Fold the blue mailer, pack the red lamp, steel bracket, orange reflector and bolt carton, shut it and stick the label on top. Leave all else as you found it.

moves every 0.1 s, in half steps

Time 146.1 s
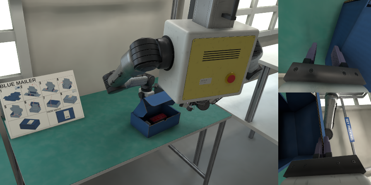C529 R558681571403478513519405476002e664635577 L524717595504600495562494422044e478646533

R495522506555502544500
R497514503536502529500
R498504501511502509500
R500492500484502488500
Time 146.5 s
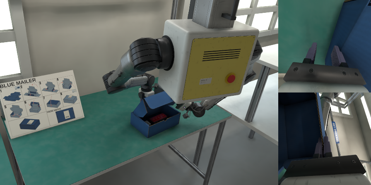C529 R558683572408462508532415459002e656642576 L524717595504600495562494422044e478646533

R503482497462500472510
R505476496451500463504
R503476497448500459507
R502478499448500459500
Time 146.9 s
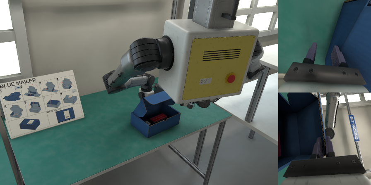C529 R558679571402493517505400493006e666634577 L524717595504600495562493422045e478646533

R502478499450500461517e537452505
R501482498462500470500
R501488498473498481500
R500494500487498491500 L500500500
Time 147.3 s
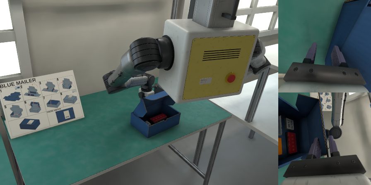C529 R559676571403517515486403518028e672626577 L524717595504600495562493422044e478646533

R501498502497500497500
R500500500
R499500498500500500500
R502498499
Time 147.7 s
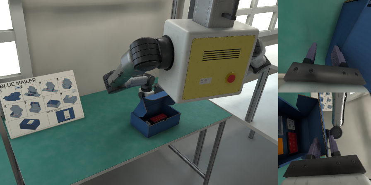C529 R559675571403518515485403519028e673625578 L524717595504600495562493422045e478646533

R532492496498500499500
R563486493496502495507
R565484495487506485500
R546480499477508474516e536444495
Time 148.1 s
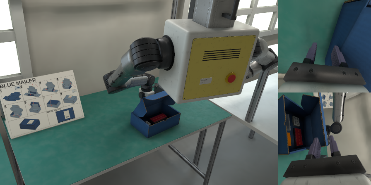C529 R570673570405526516479406526028e681619574 L525717595504600495562493422044e478646533

R520480502472508471500e506436527
R506482505474508468500e481434548
R500486506474510468500e468436554
R498488507474510468509
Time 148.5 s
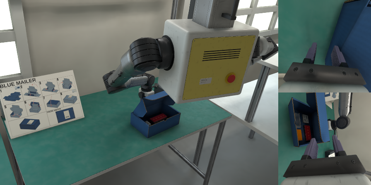C529 R571669571415550515461420545048e680606581 L524717595504600495562494422045e478646533

R494488506470512463500
R489486504468514456500
R480488504466514450509
R465494500470514444500e324378581
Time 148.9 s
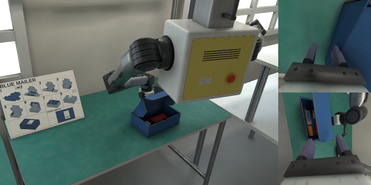C529 R568666572437577507445448565062e662587596 L525717595504600495562494422044e478646533

R449500499476516441510e288378565
R434506495484514440500e281408536
R426514489488512441511e294442509
R420514485491512444500e304458487
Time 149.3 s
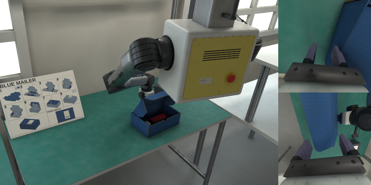C529 R555668571475597502437482575082e619568605 L525717595504600495562493422045e478646533

R419514487494510445500e332484476
R433510487495508457500e385510479
R467506489495504476500e446516489
R494500495
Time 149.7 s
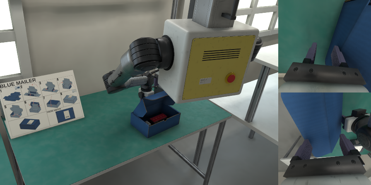C529 R543669569500600500438500578082e593567601 L524716595504600495562493422045e478646533

hold
R500500500
R501512496e508522506
R507534489e519558513
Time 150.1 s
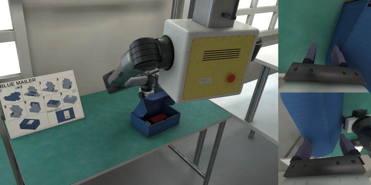C529 R544671568500600500438500578082e594569601 L524717595504600495562494422045e478646533

R515552481500502500500e528588517
R521556473e536598514 Le500498500
R522556470e531594507 L501500498500500500488
R521558473497500497500e528586502 L503502491
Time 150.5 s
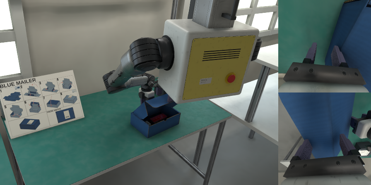C529 R548683563501600499438501579082e600588604 L525716595504600495562494422044e478646533

R517556480495500497500e522578495 L504504484498500501476
R510552486e513558494 L505504482
R505544494508500506493 L505506484
R497534503519500515500 L501504491
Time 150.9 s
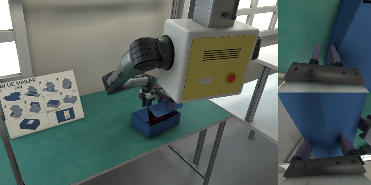C529 R550693560499600502438498578082e603601603 L525717591504600494562493422021e477646531

R492524509528500523485e519544494 L499500498
R493518511530500524500e523548493
R492516509531500526480e526556488
R494516508531500526500e535564483
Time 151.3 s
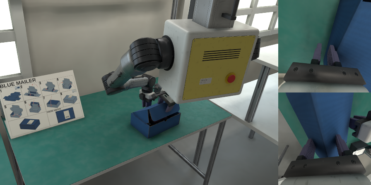C529 R548697562481595523441470575060e607610601 L525717592504600494562493422020e477647531

R495514506530502524489e530564480
R494514508532502524500e531566478
R494512506527500521500e533560477
R497506505514500512500e523534485
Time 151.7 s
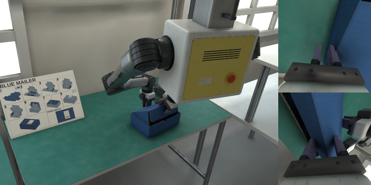C529 R548699563468585541447448567051e614624597 L526717591504600494562493422020e477647531

hold
R497500505502500501497
R497500503502500499496
R499502502500500500500
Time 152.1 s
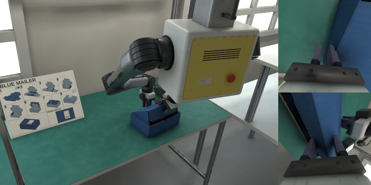C529 R548699563467585542447447566049e615625596 L525717591504600494562493422020e477647531

hold
R500506500501500502500
R503518497506500505500
R504526493506500505500e513534481
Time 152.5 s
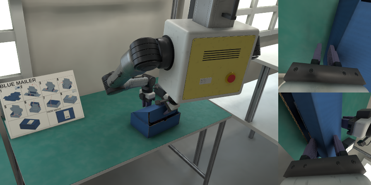C529 R548701562465583544449444565049e615626596 L525717592504600494562493422020e477647531

R506530492
R506526492499500498509
R506522492494500495500
R505516490492500494519
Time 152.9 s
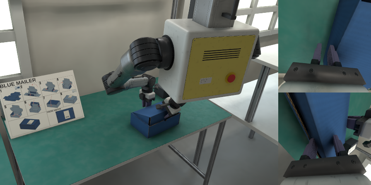C529 R550706561466584543448445565049e617631593 L525717592504600494562493422020e477647531

R507512489491500492500
R509510487489500491523
R507510489481500487500
R508512491476500482511
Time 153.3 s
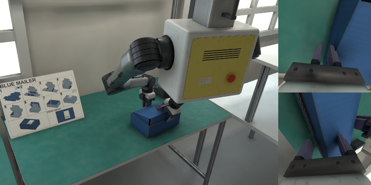C529 R551708558473590534444457571076e617631593 L525717591504600494562493422020e477647531

R510514491473500479500
R509514489472500475500
R509514489470500476500e478478511
R505514490473500479500
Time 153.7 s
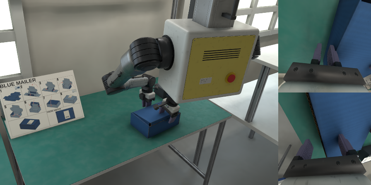C529 R553711556488598515439481577076e614627595 L525717592504600494562493422020e477647531

R505518494480500483500
R503516495486500490500
hold
hold
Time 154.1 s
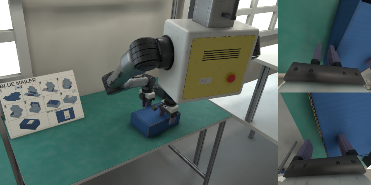C529 R553713556495600507438491578076e612626595 L525717592504600494562493422020e477647531

hold
R501474504501500502491 L496466501
R504448513503500503484 L492436502502500499500
R512446545511502507500 L487434498
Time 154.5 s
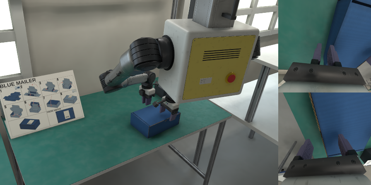C529 R554706558493599509438489578070e614623597 L524708592504600495562494422020e474645532

R520460573519502513479 L485450486502500501500
R529472589524502516500 L488462474503500503500
R532476597526502517491e571464512 L485466471503500503500
R531478601527504519500e571466506 L481468472503500503500e464488486
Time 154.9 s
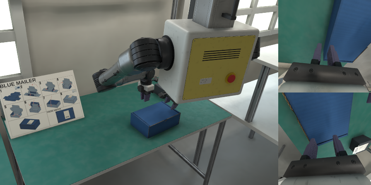C529 R560700577481595526442468575047e627615600 L521700587502600498562497421020e466642529

R530480604527504521494 L483468472e464486486
R531484601527502519500 L484470469501500502500
R533490601524502518496 L484474467501500504500
R531498601524502518500 L481478466
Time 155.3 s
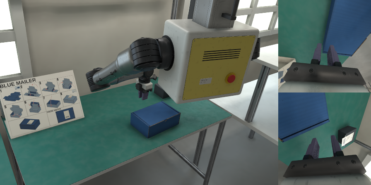C529 R566697599469585543450447568037e642610599 L518694580500600500562500421020e459640525

R531506601524502518496 L481484464
R532516597524502518500e543510483 L482488462500500500500
R532522597522502516496 L481490460
R530524599522502516500 L481492458500500500500
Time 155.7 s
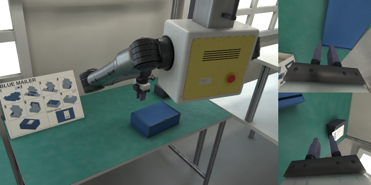C529 R573700620460572557458431559029e652612596 L513691572500600500562500421020e453639519

R532526597522504516497 L479492458
R534526596522504516500 L481492458
R529524589521502514500 L482492462
R519514557513502509500 L489496476
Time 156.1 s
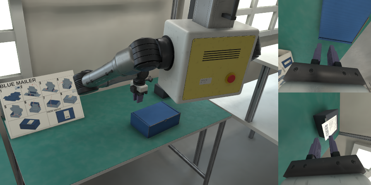C529 R579705640454558567467419548026e656620591 L510689563500600500562500421020e447638512

R506506519
R499500502501500502500e493498504 L500500500
Re495498504
hold
